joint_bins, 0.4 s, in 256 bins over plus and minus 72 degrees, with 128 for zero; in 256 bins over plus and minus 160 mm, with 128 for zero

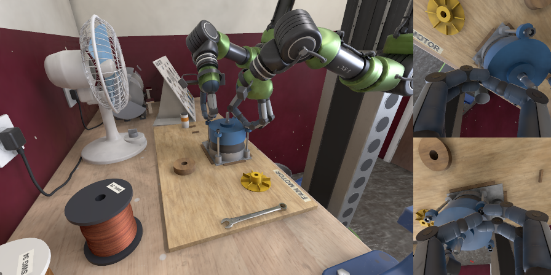R joints -22 17 90 36 -85 124, 543 42 112, 0 4 -100, -14 -99 -4, 0, tips 0 -8 127, 12 10 129, -12 -2 124. L joints -1 -5 117 36 -83 130, 470 135 111, 5 -8 -100, 55 -83 10, 0, tips 0 8 126, 12 1 125, -12 -10 129. Torso joints 749. Base. Camera 721 562 322, -27 -86 -44, -95 32 -3

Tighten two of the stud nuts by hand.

119 122 136 90 150 187 0 128 125 132 128 131 131 128 129 129 130 141 113 144 91 88 0 128 129 129 128 129 128 128 126 129 128 128 128 128
